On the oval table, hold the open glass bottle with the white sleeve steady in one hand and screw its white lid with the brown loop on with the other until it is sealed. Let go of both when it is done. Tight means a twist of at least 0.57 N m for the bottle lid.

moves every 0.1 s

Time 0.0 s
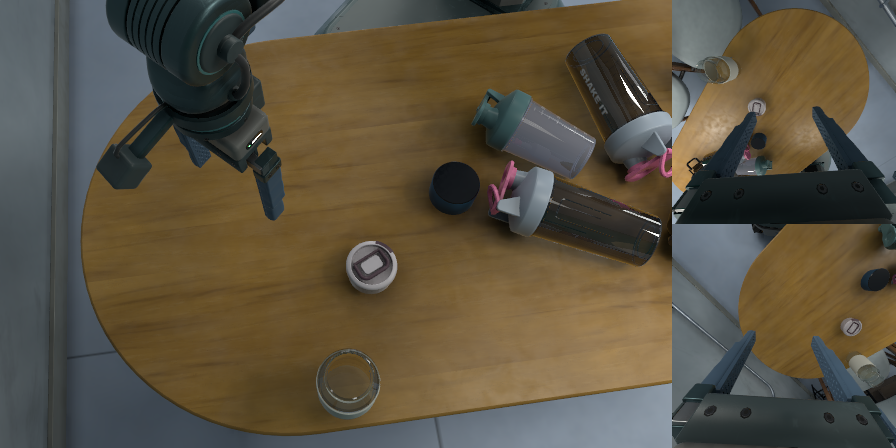C569 R470644370501600500579499438080e478581393 L477644317500600500421500562080e492581338

R500498501 L500498501
R500498498499501499500 L502498500499499500500
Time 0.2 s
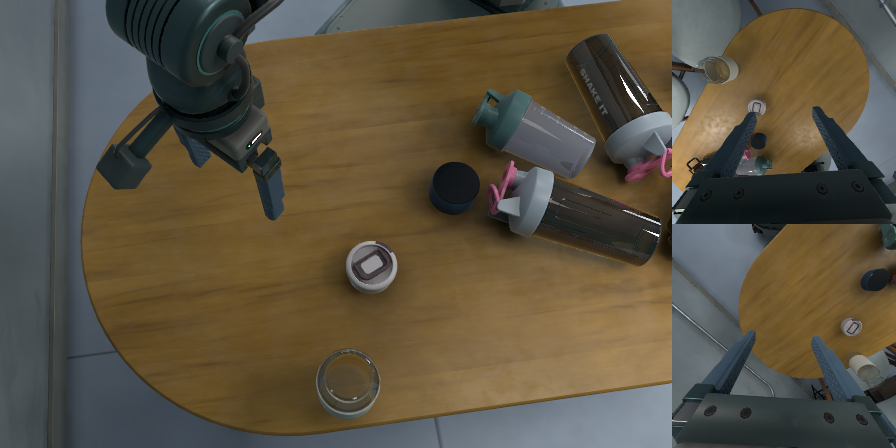C569 R470644369501600500578499438080e478581393 L477644317500600500421500561080e492581338

R501498494498504498500 L506498497498498500500
R501498487496508496500 L513498493495495500500
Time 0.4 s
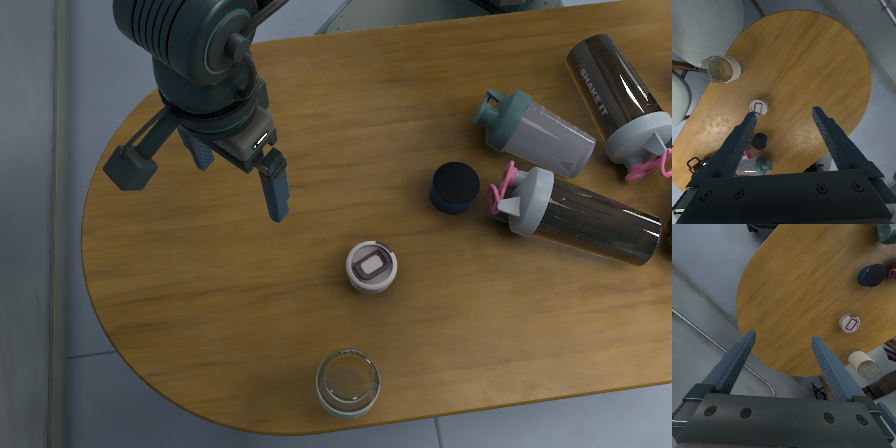C569 R470644367503600498576496435080e477581393 L479644316500600498420501560080e493581338

R501497478494512493500 L520497490491492500500
R502495467493517488500 L528495487487489500500
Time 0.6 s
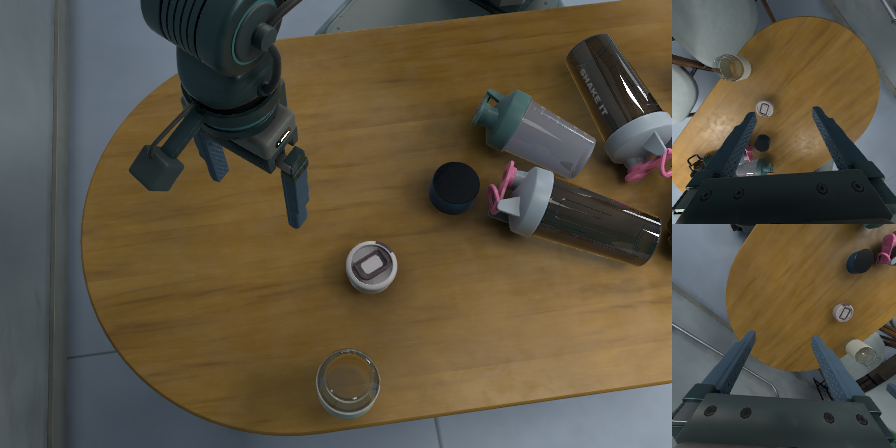C569 R470644362509599492568488428080e475581391 L484644313500599490416506554080e497581340

R503492458491522484500 L535493484484486500500
R506488451490526481500 L538490484481485502500
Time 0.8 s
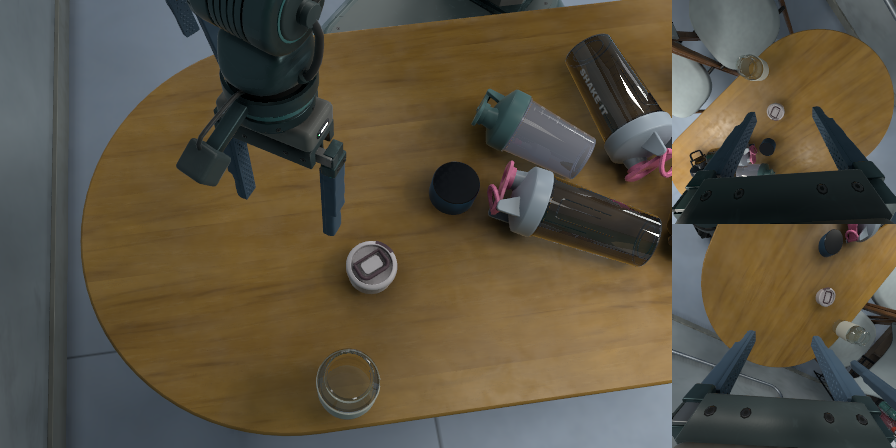C569 R470642351519597483552475418080e470581387 L492643309502597478410511543080e503581343

R508483446491528478500 L538485486479485503500
R509478444492528475500 L535481491478487504500
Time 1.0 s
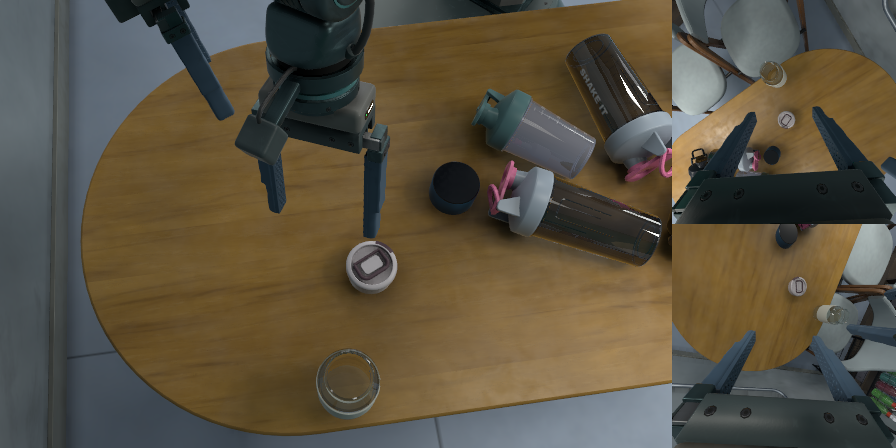C569 R472640342528593475534466413080e464581382 L498641307502594466407514534080e511581349

R510473445494527472500 L531478495478489505500
R513468447496526470500 L527474501478491506500
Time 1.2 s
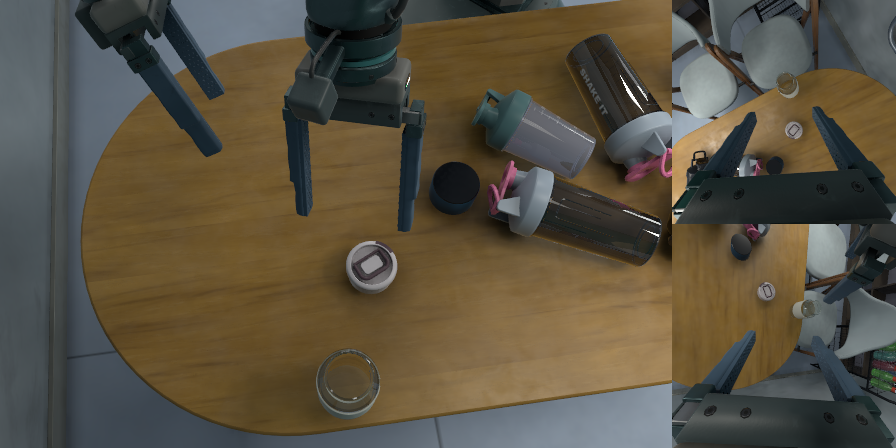C569 R474633327542582461501456410080e459581376 L506635305501585448403514521080e518581357

R515465448498524469500 L521471506478493507500
R517461450499522468500 L515469511479496508500
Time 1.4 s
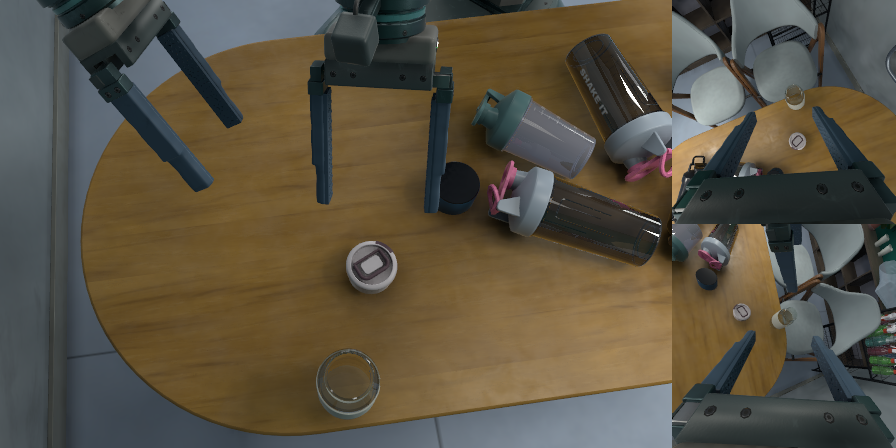C569 R477626315552570452475458413080e455581370 L510629307499576435402511514080e524581366

R519458452501520466500 L511468515480499509500
R520457457503517466500 L507470517483500508500
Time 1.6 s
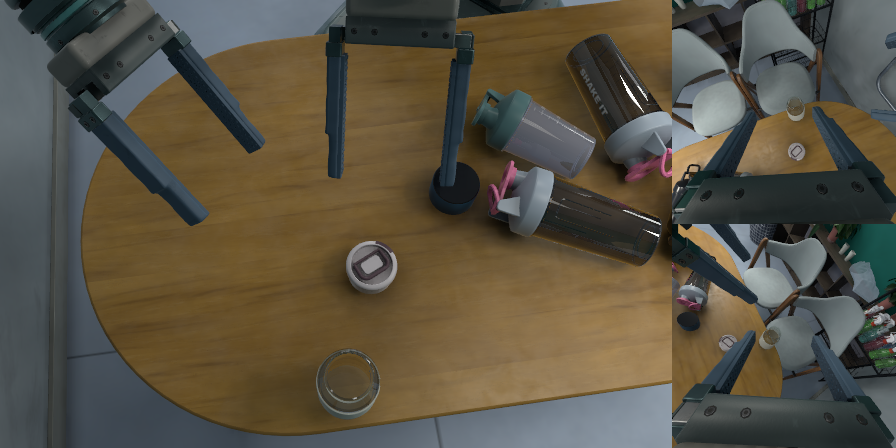C569 R481617305561556444453469417080e453581364 L513623310494566425401506513080e529581376

R520457462503513468500 L503475517486501507500
R518462470503510473500 L500481514490502506500
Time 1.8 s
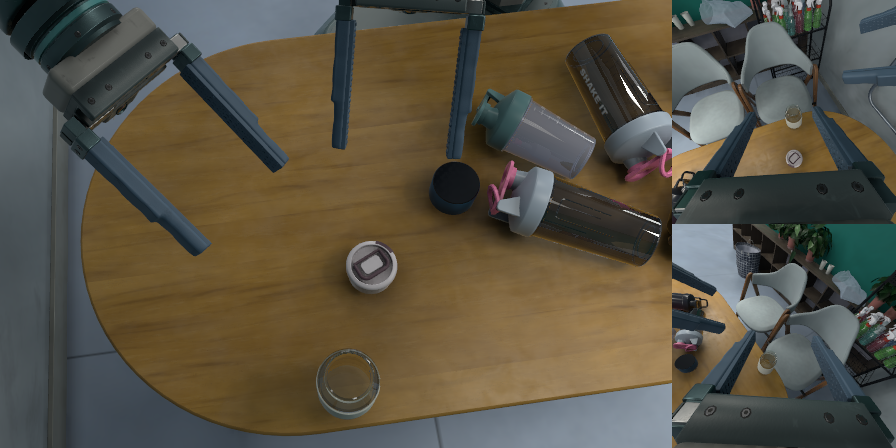C569 R485609297567543440441483421080e453581359 L513618314491559419401502513080e533581383

R516469477503507478500 L499486511494502504500
R512476485503504484500 L500491507496501502500
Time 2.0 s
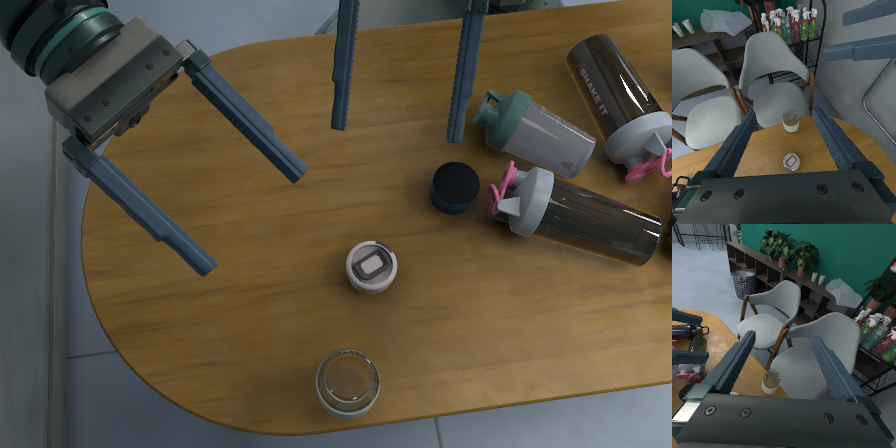C569 R487604293570536438436492424080e453581355 L513616315488556418401500514080e535581387

R508483491502502489500
R504490496500501494500
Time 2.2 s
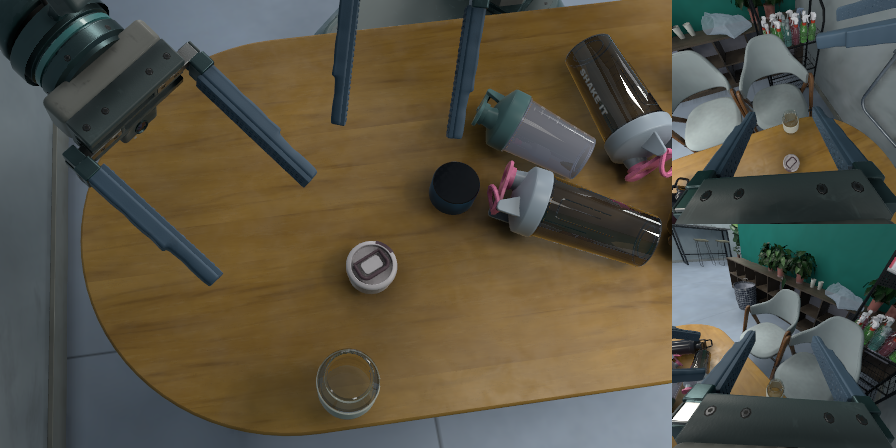C569 R489600290572530437434500425080e454581353 L513616316488554417401500515080e535581388

hold
hold
R500498502500500500500
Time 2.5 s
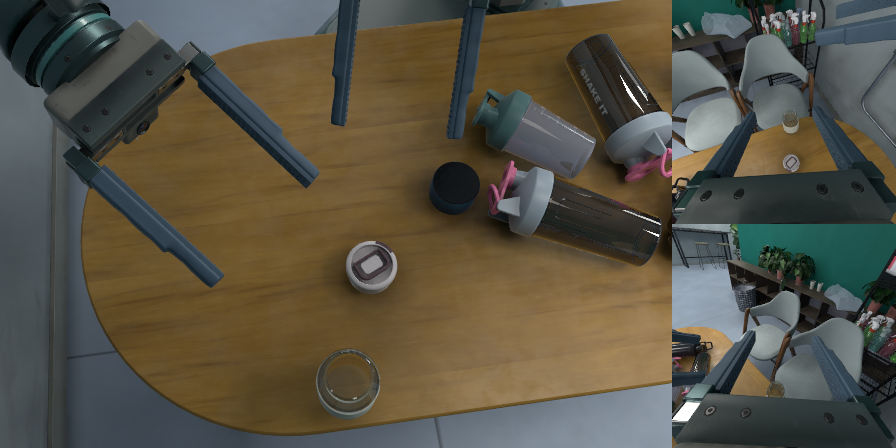C569 R489600290572529437434500425080e454581353 L513616316488554417401500515080e535581388

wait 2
L501498502
hold
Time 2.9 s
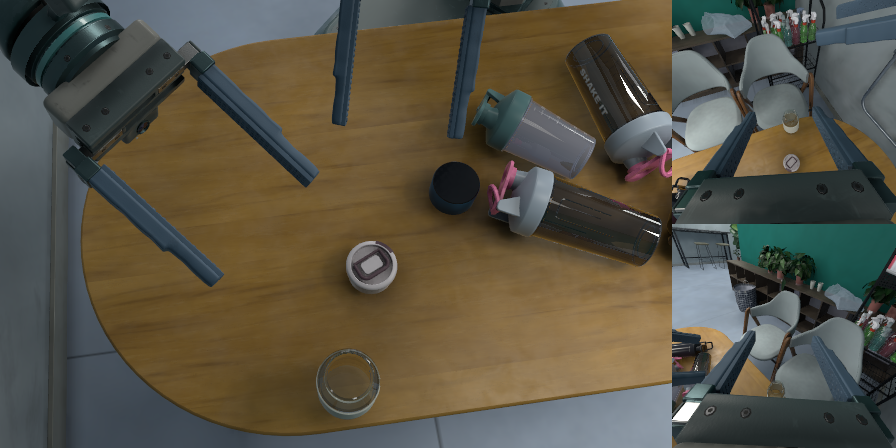C569 R489600290572529437434500425080e454581353 L513616316488554417401500515080e535581388

hold
L500498501
R501499501 L500499501
R501501501e500504499 L500502501e499504500
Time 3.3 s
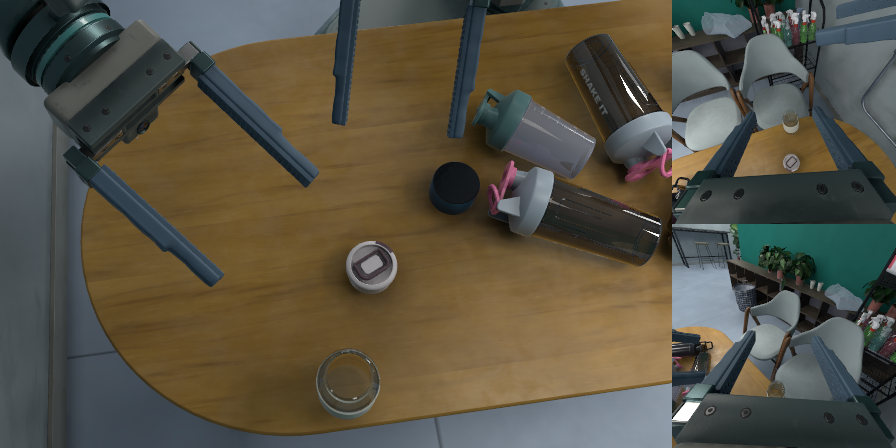C569 R489600290572530437434500425080e454581353 L513616316488555417401500515080e535581388

R500505501e500508499 L500506501e500508500
R500510501e499513499 L500510501e500513500
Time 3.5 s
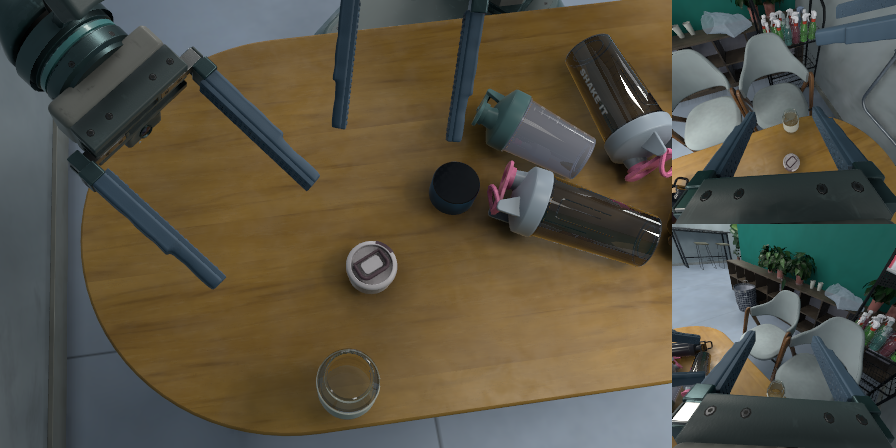C569 R489602290572529437434500425080e454583353 L513618316488555417401500515080e535583388

R500514501e500516499 L500514501e500516500
R501517501e500519499 L500517501e500519500
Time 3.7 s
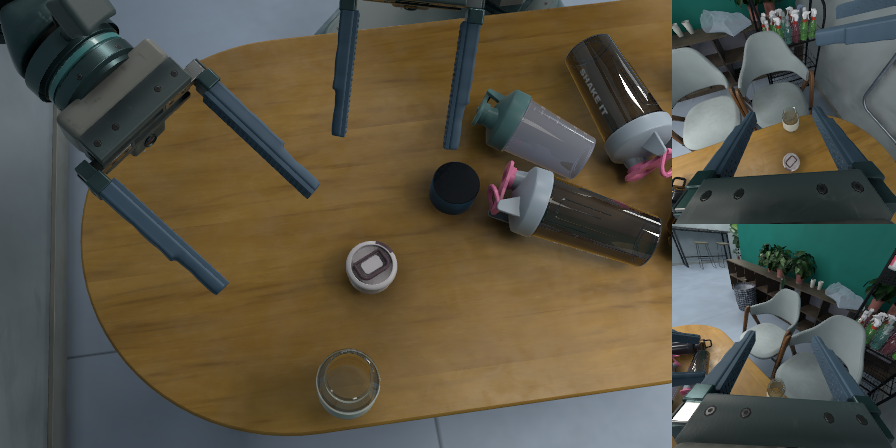C569 R489606290572529437434500425080e454586353 L513622316488554417401500515080e535586388

R500520501e500520499 L501520501e500520499
R500523501e500522499 L501523501e500522498
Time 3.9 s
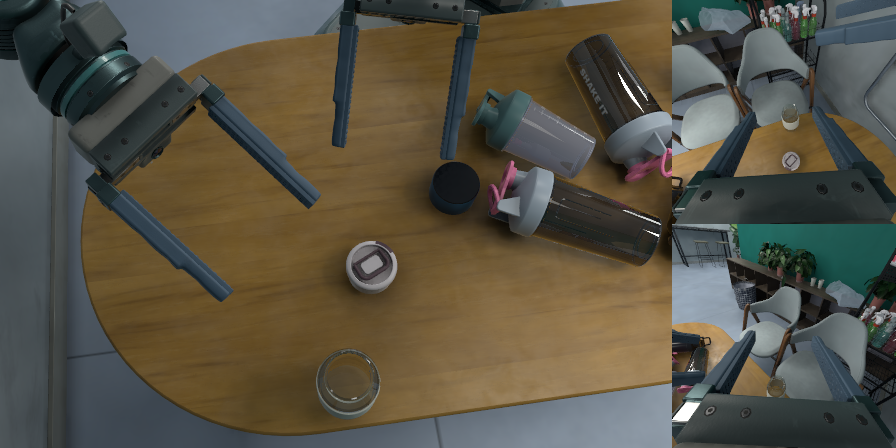C569 R489611290572530437434500425080e454591353 L513626316488555417401500515080e535591388

R500527501e501522499 L500527501e499522497
R501525501e501522499 L500526501e499522498
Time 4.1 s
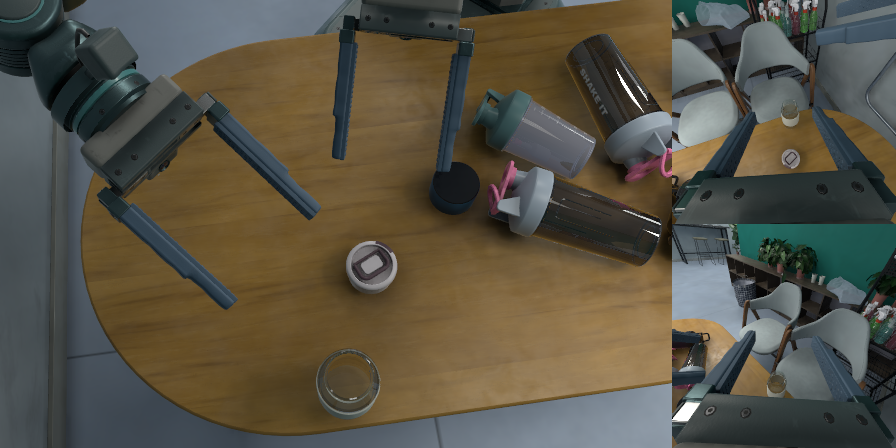C569 R489617290572531437434500425080e454596353 L513632316488556418401500515080e535596388

R500523501e500522499 L500524501e500522499
R500522501e500522500 L501522501e500522500
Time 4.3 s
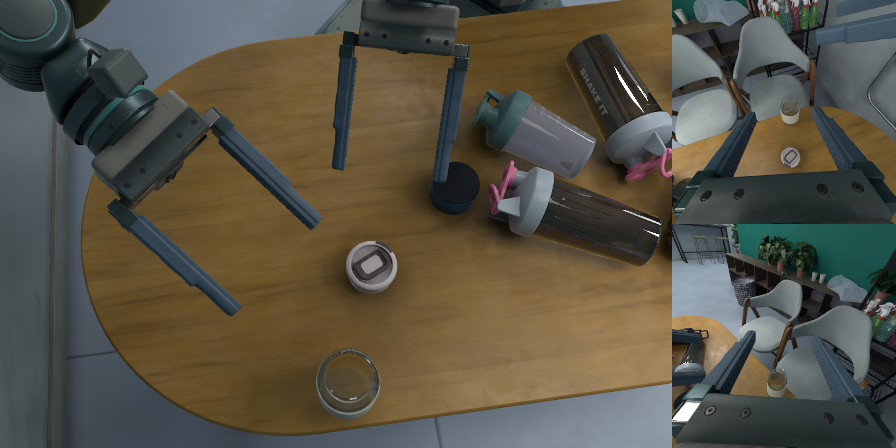C569 R489621290572531437434500425080e454601353 L513636316488556418401500515080e535601388

R500523501e500522500 L500523501e500522500
R500523501e500522500 L500523501e500522500
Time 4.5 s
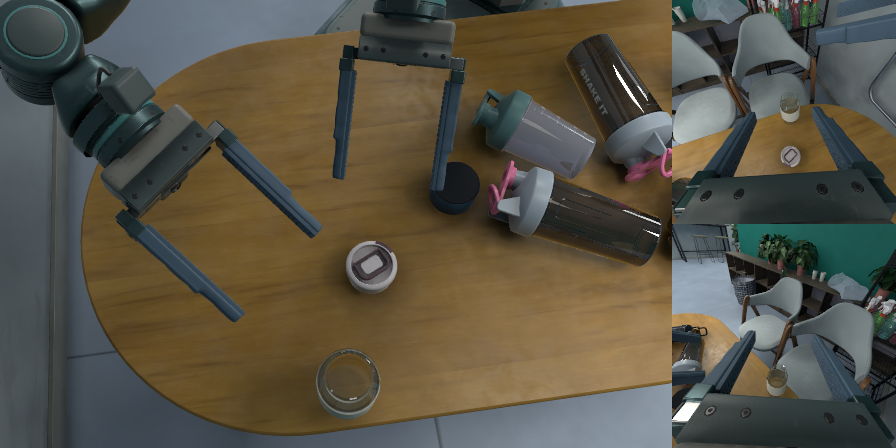C569 R489626290572531437434500425080e454606353 L513641316488556418401500515080e535606388

R500522502e500522500 L500523501e500522500
R500522502e500522500 L500522501e500522500
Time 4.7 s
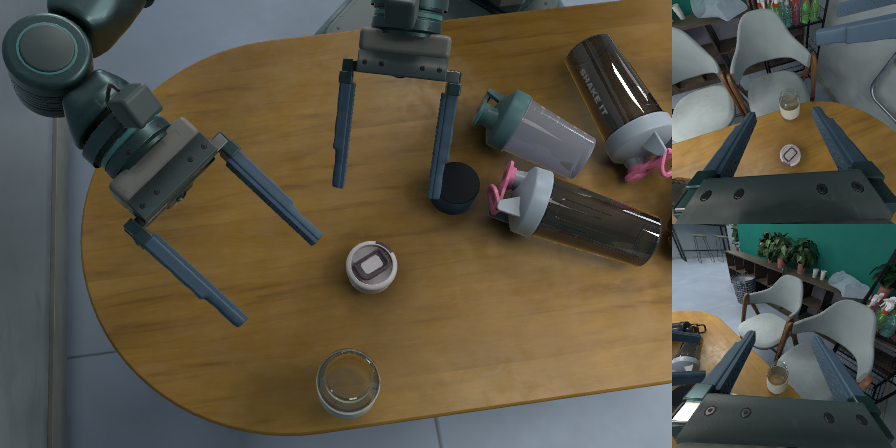C569 R489632290572531437434500425080e454611353 L513647316488556418401500515080e535611388

R501522501e500522499 L500523501e500522500
R501523501e500522499 L500523501e500522499
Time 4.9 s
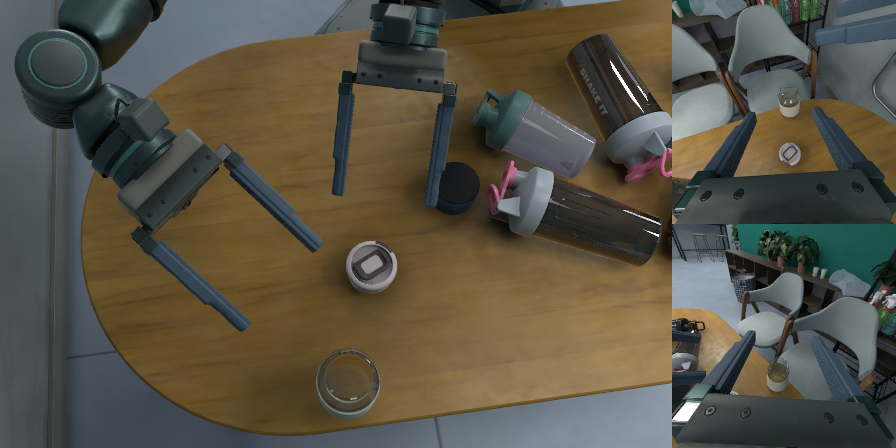C569 R489637290572531437434500425080e454616353 L513652316488556418401500515080e535616388

R500523501e500522499 L501523501e500522499
R500523501e499522499 L501523501e500522499
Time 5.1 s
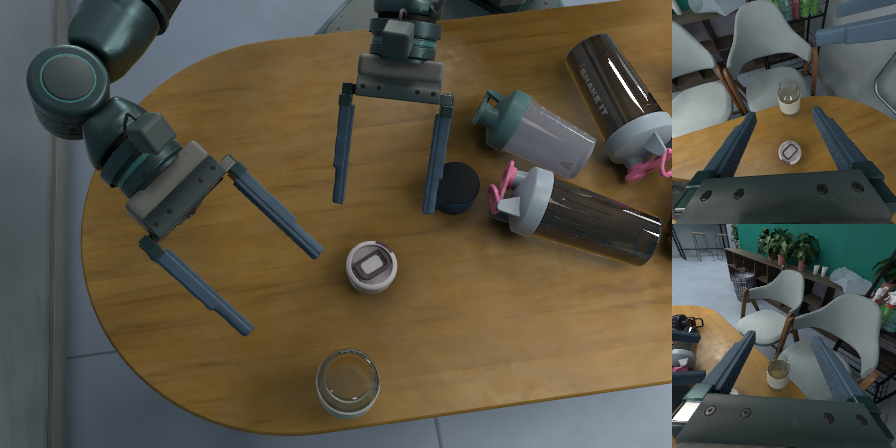C569 R489642290572531437434500425080e454621353 L513657316488556418401500515080e535621388

R500523501e500522499 L500523501e500522499
R500523501e500522499 L500524501e499522499
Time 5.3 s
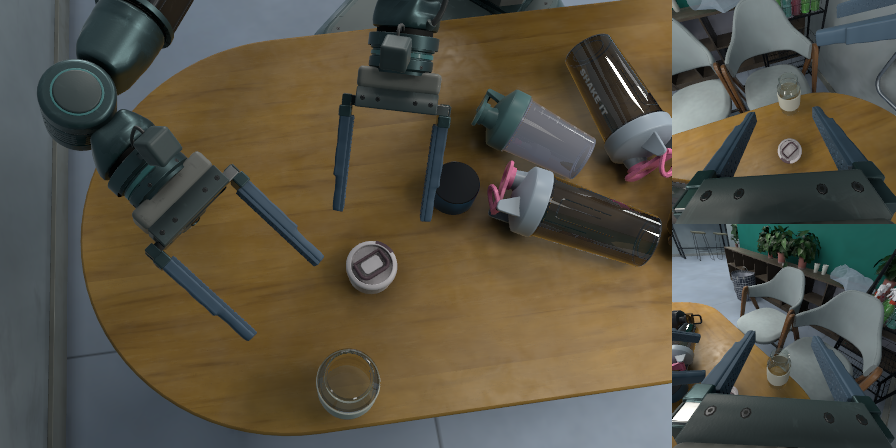C569 R489646290572531437434500425080e454626353 L513661316488556418401500515080e535626388

R500522501e500522499 L500523501e499522499
R500522501e500522499 L500523501e500522500
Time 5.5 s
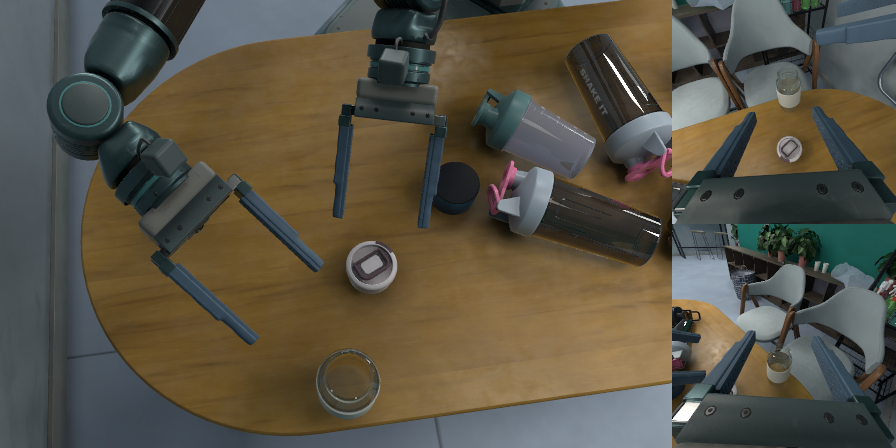C569 R489651290572531437434500425080e454631353 L513666316488556418401500515080e535631388

R500522501e500522499 L500523501e500522500
R500521501e500522499 L500522501e500522500
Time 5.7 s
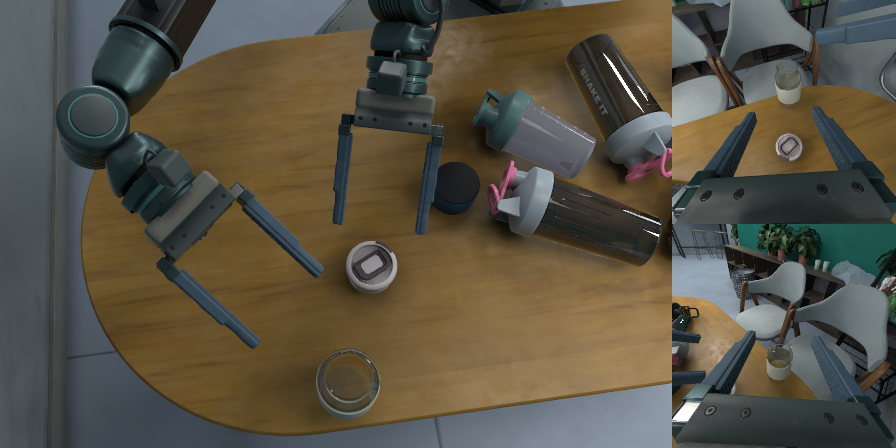C569 R489657290572531437434500425080e454636353 L513672316488556418401500515080e535636388

R500522501e500522499 L500523501e500522500
R500523501e500522499 L500523501e500522499
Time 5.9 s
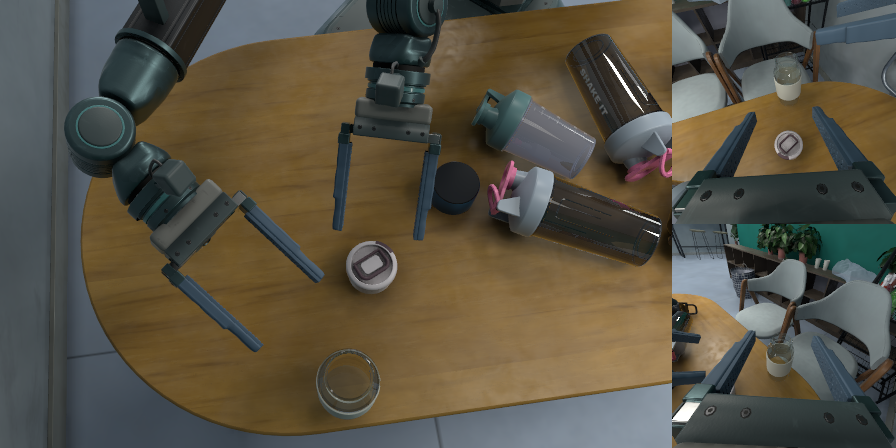C569 R489662290572531437434500425080e454641353 L513677316488556418401500515080e535641388

R501523501e500522499 L501523501e500522499
R501523501e500522499 L501523501e500522499
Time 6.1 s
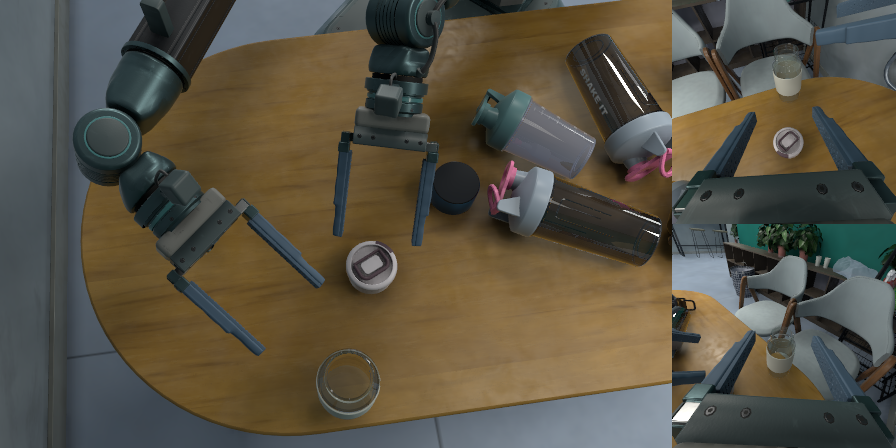C569 R489667291572531437434500425080e454646353 L513682316488556418401500515080e535646388

R500522501e500522499 L500523501e500522499
R500522500e500522499 L500523501e499522499
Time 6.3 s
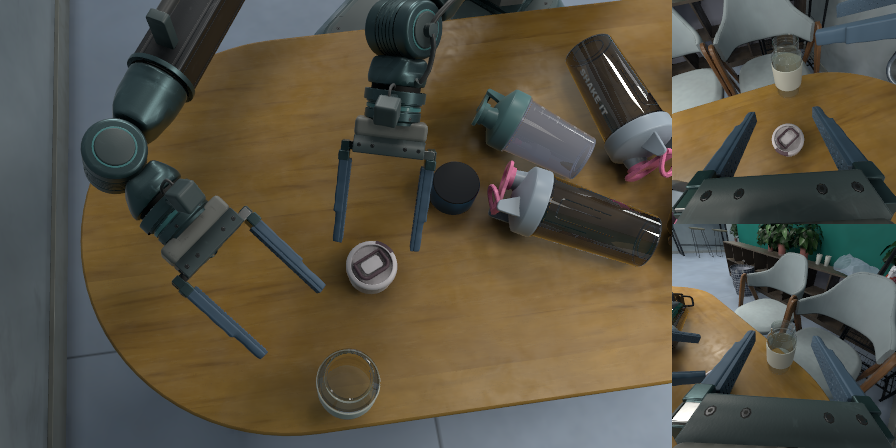C569 R489671291572531437434500425080e454651353 L513686316488556418401500515080e535651388

R500522500e500522499 L500523501e500522499
R500521501e500522500 L500521501e500522500
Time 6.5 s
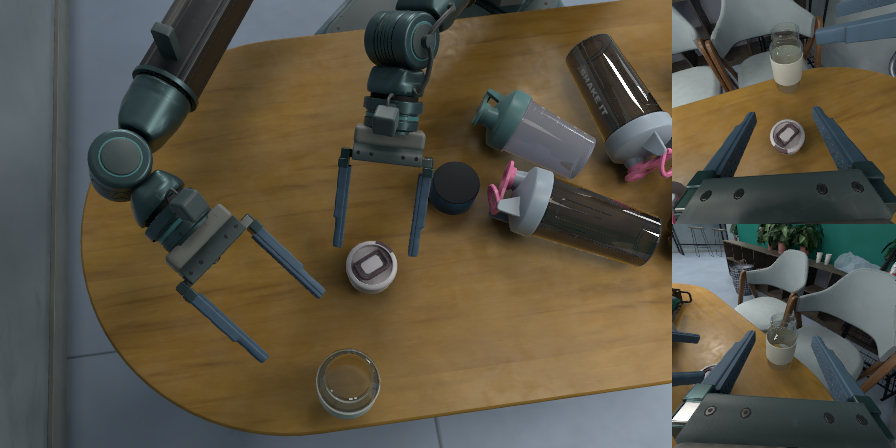C569 R489677290572531437434500425080e454656353 L513692316488556418401500515080e535656388

R500517501e499522501 L500518500e500522501
R500513501e499519501 L500514501e500519501
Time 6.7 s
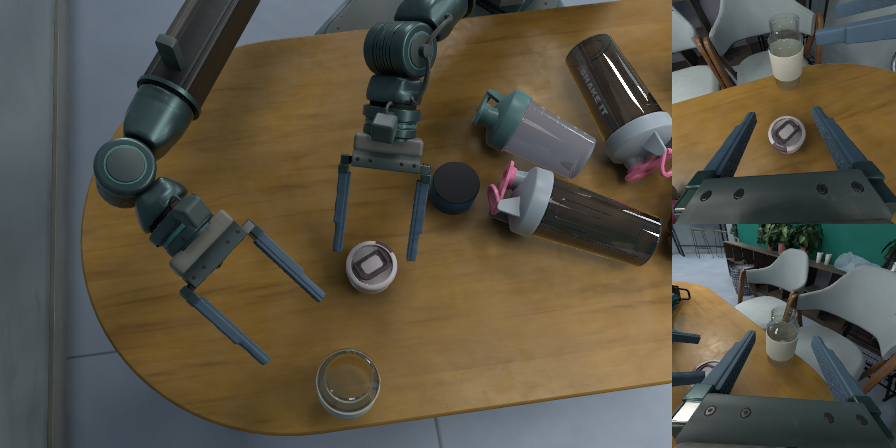C569 R489680290572530437434500425080e454661353 L513695316488555417401500515080e535661388

R500509501e500512500 L500509501e500512501
R501504501e500506500 L501504501e500506500
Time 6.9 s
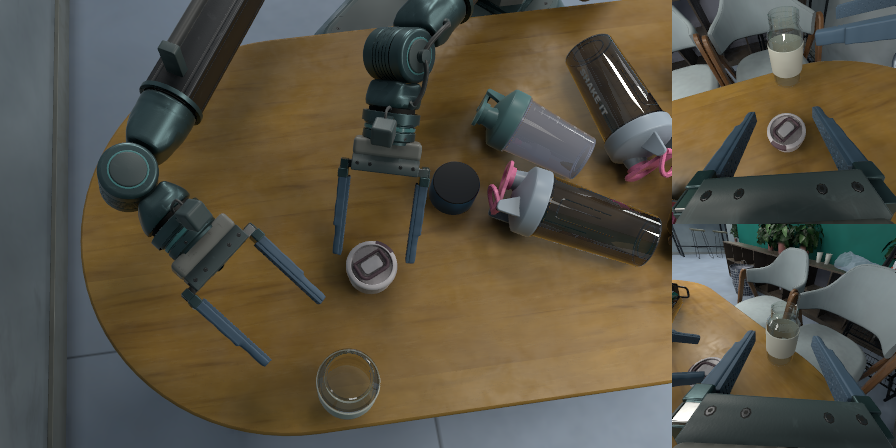C569 R489682290572529437434500425080e454664353 L513698316488554417401500515080e535664389

hold
hold
hold
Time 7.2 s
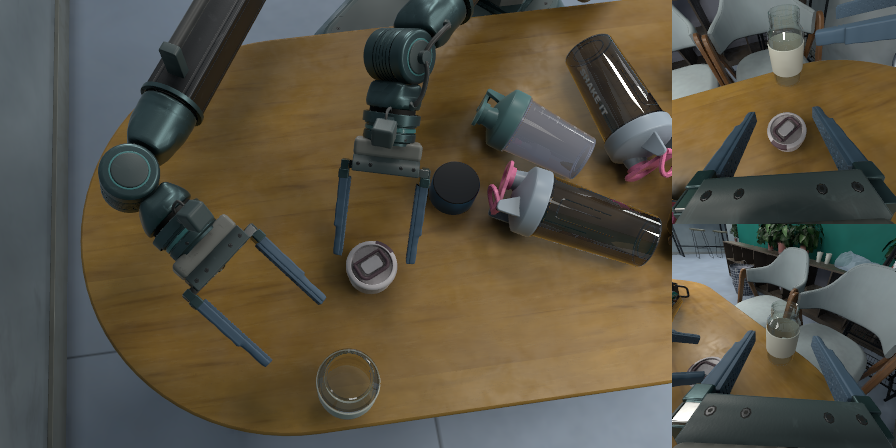C569 R489683290572529437434500425080e454664353 L513699316488554417401500515080e535664389

R503500499500500501500
R506503496501500502500
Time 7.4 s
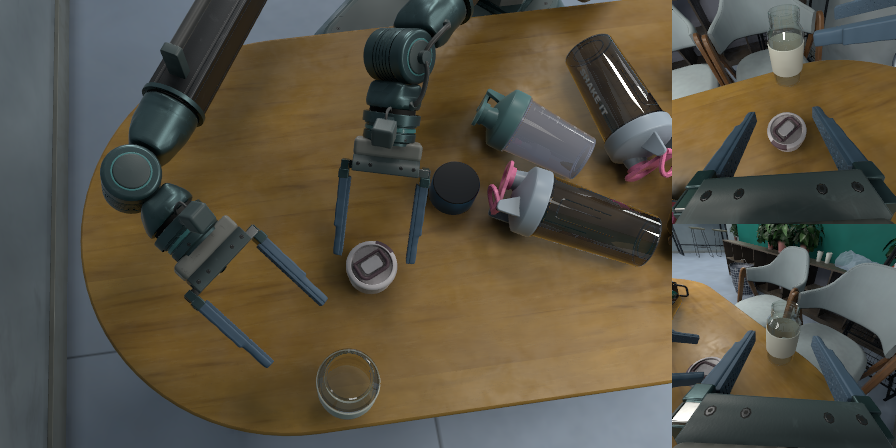C569 R490683290572530437434500425080e454664353 L513699316488554417401500515080e535664389

R511507492503500503500
R515511489504500505500
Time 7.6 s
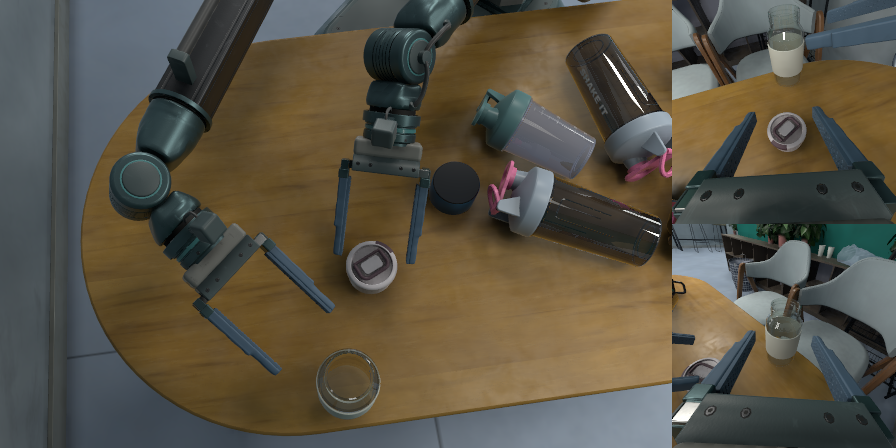C569 R492685288571533438434500425080e457664351 L513699316488554417401500515080e535664389

R519513486504500506500
R520514485505500506500
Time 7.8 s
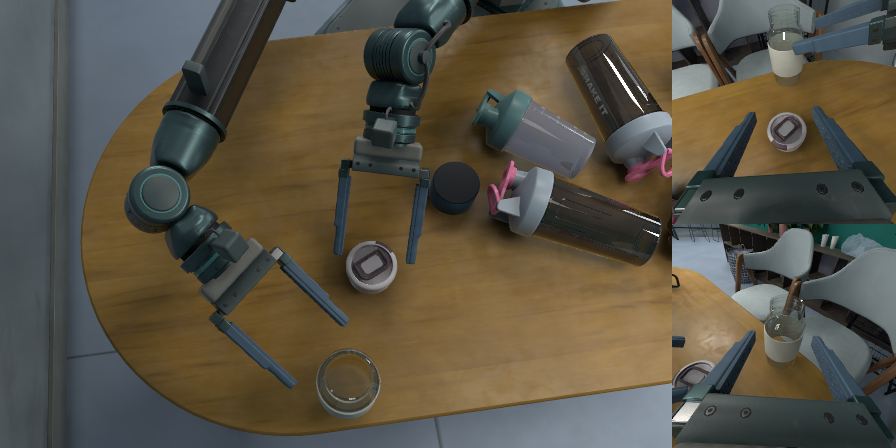C569 R497689284569539439434500425080e461664347 L513699316488554417401500515080e535664389

R520514484505500506500
R519513485505500506500
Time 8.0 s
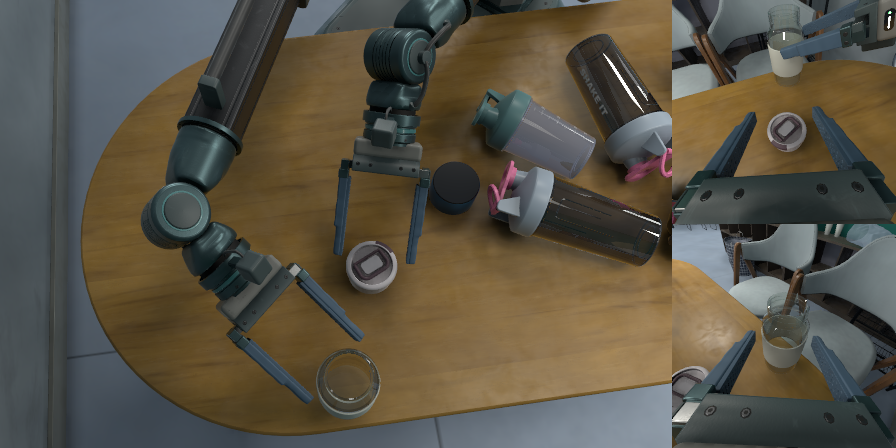C569 R501693280567545441434500425080e465664342 L513699316488554417401500515080e535664389

R516511487504500505500
R514508490503500504500
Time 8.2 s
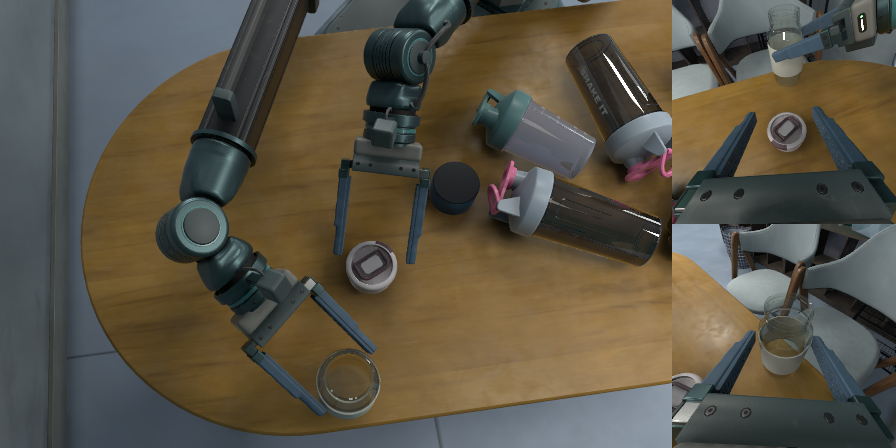C569 R504695278566549443434500424080e469664338 L513699316488554417401500515080e535664389

R509505494502500503500
R506502497
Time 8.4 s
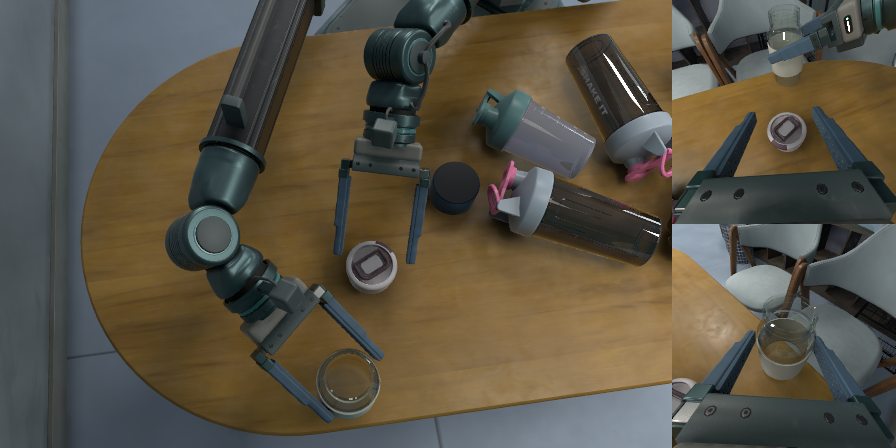C569 R506696276565551443434500424080e472664336 L513699316488554417401500515080e535664389

R502500499
R500499500500500500500
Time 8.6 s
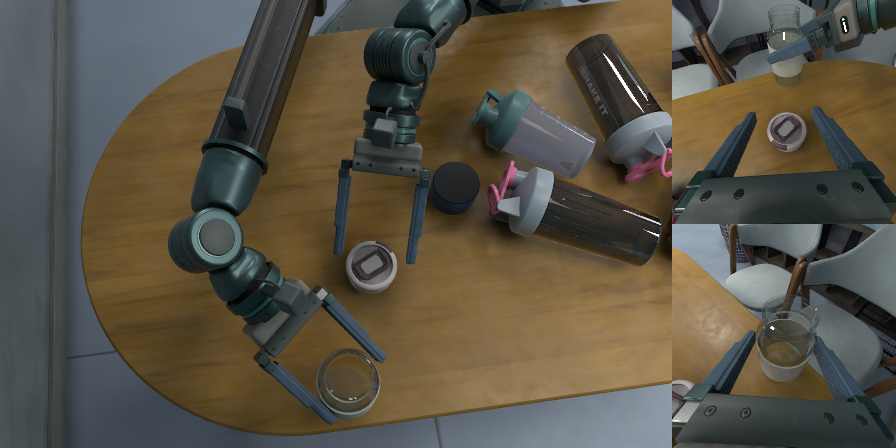C569 R507697276565551444434500424080e473664335 L513699316488554417401500515080e535664389

hold
R500498501500500500460
R500498501500500500460
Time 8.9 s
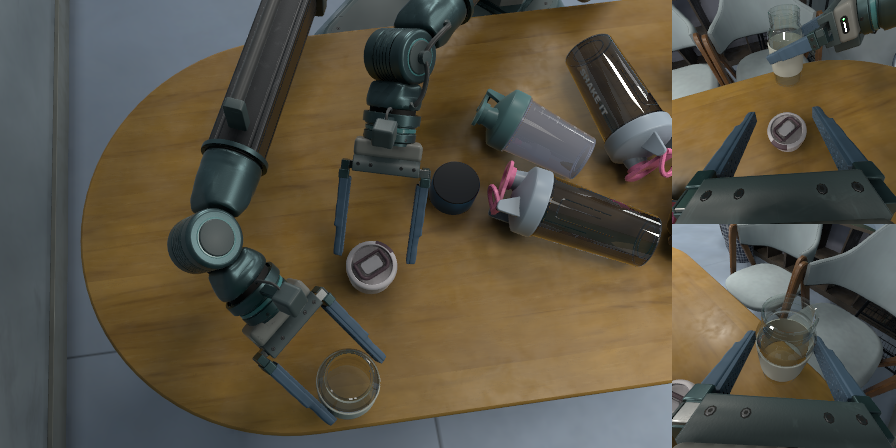C569 R507697276565551444435500424080e473664335 L513699316488554417401500515080e535664389

R500498501500500500460
R500498501500500500460
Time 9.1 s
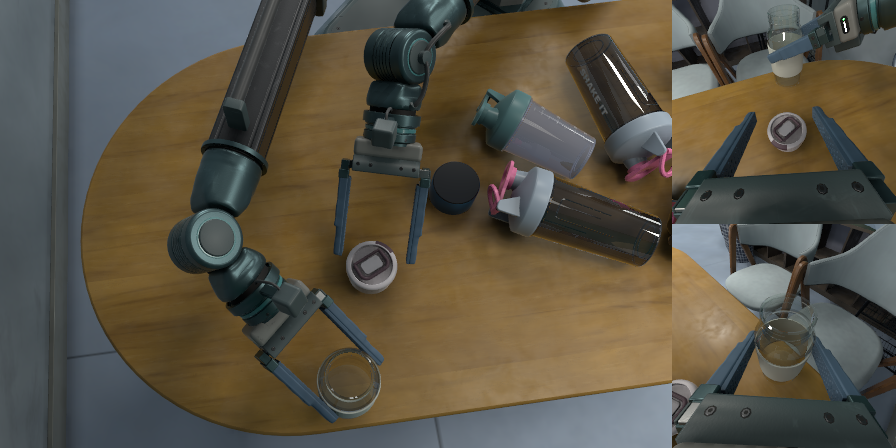C569 R506697276565551444434500424074e473664335 L513699316488554417401500515080e535664389

R500498501500500500490
R500498501500500500490
R500498501500500500490
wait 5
R500497501
R500493501e500495500 L500493501e499495500
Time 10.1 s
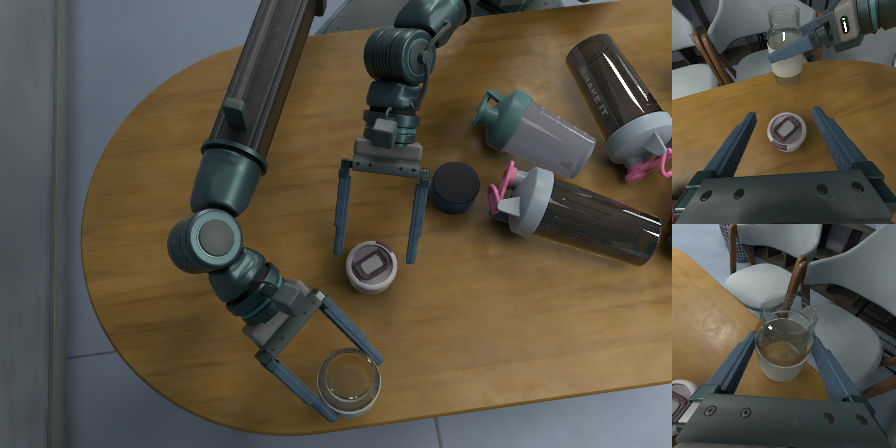C569 R506697276565551444434500424074e472664335 L513699316488554417401500515080e535664389

R500484501e501487500 L500484501e499487500
R501476501e500480501 L500476501e500480500
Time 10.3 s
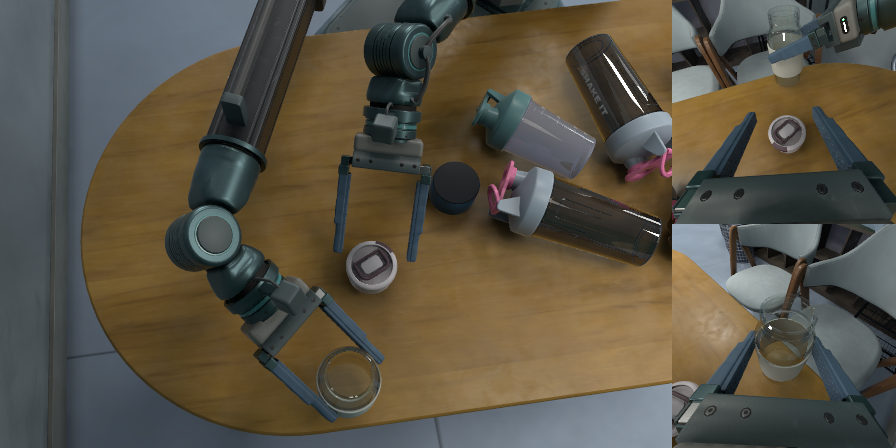C569 R506693276565551444434500424074e472662335 L513695316488554417401500515080e535662389

R500472501e500478501 L500473501e500478500
R500472501e499478501 L500473501e500478500
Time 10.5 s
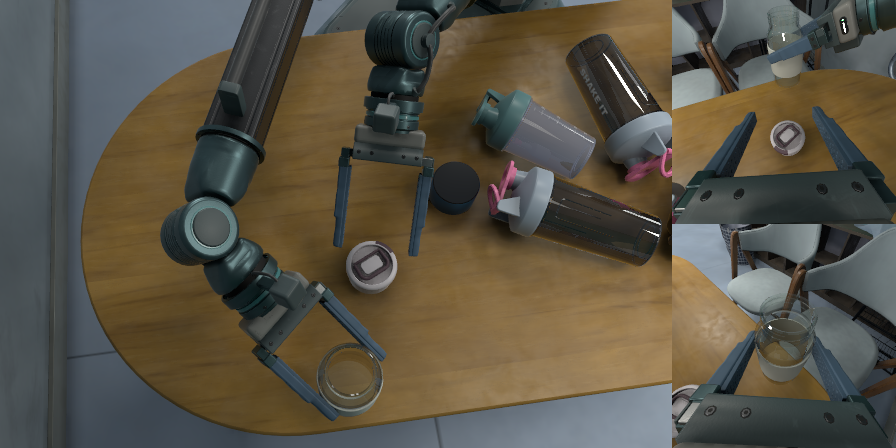C569 R507688276565551444434500424074e473656335 L513689316488554417401500515080e535656389

R500476501e500479501 L500477501e499479499
R500484501e501486500 L500485501e499486499
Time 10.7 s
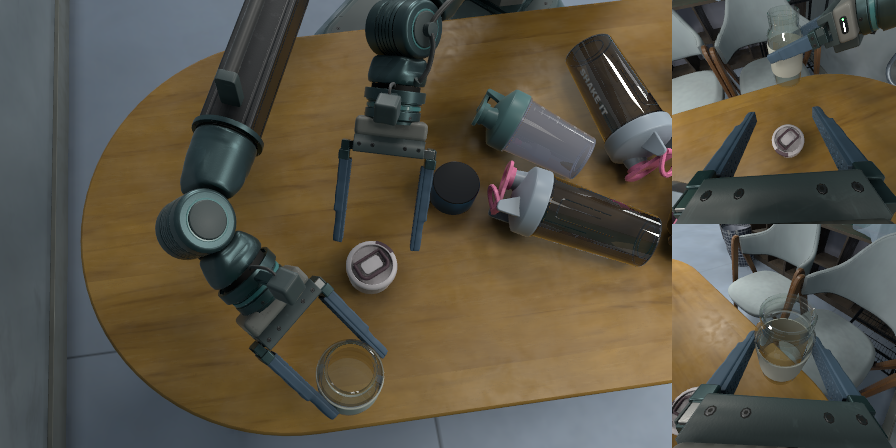C569 R507683276565551444434500424074e473652335 L513685316488554417401500515080e535652389

hold
hold
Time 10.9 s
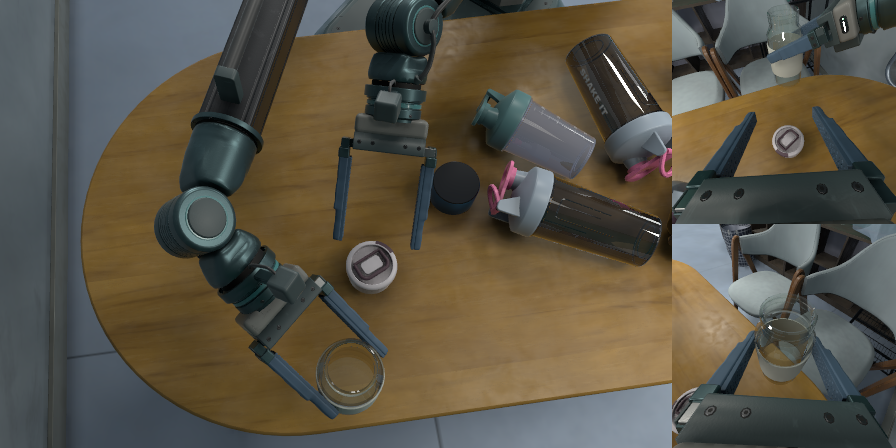C569 R507683276565552444434500424074e473650335 L513685316488555417401500515080e535650389

hold
hold
L500501501501500500500
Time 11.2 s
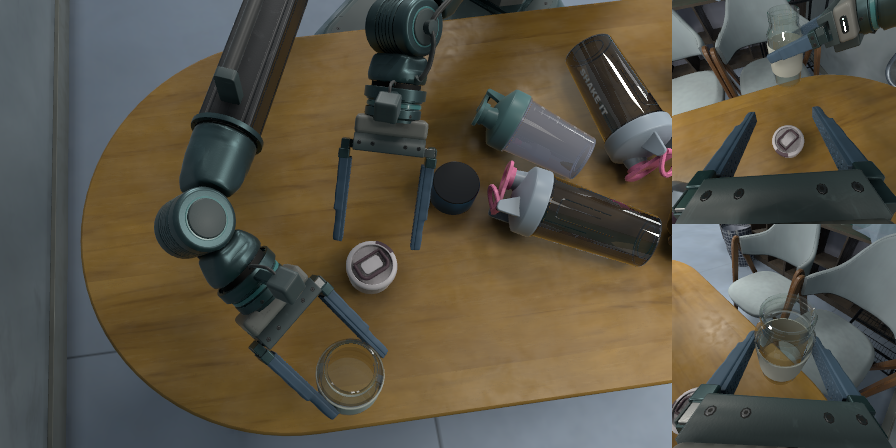C569 R507683276565551444434500424074e473650335 L513685316488555417401500515080e535650389

L500505501504500500500
L500512501508500499500
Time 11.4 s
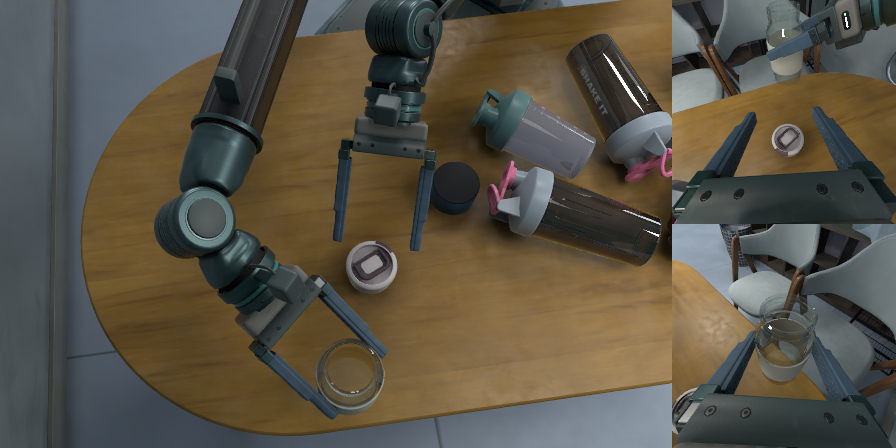C569 R507683276565551444434500424074e473650335 L513686316488557419401500515080e535650388

L500518500511500498500
L499525499516500498500
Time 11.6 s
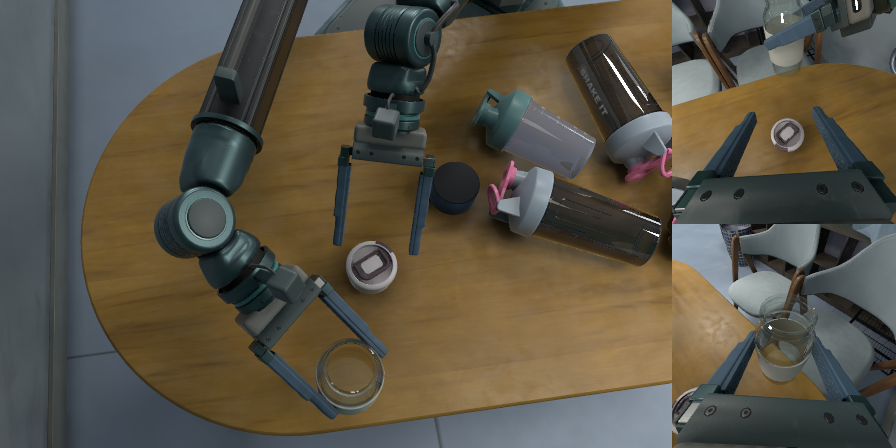C569 R507683276565551444434500424074e473650335 L513689316489562422401500515080e534650385

L499530500520500498500
L499532500523500497500
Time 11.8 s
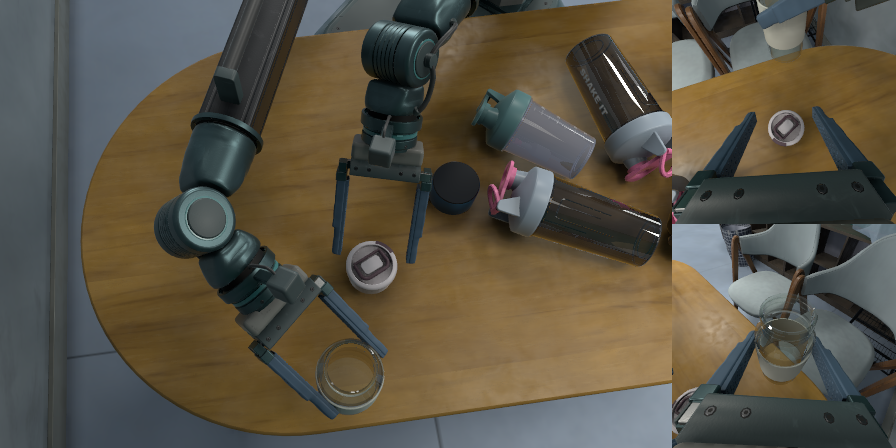C569 R506683276565551444434500424074e473650335 L513697316490574434401500514080e533650378

L499532501526500496500
L499528501527500496500
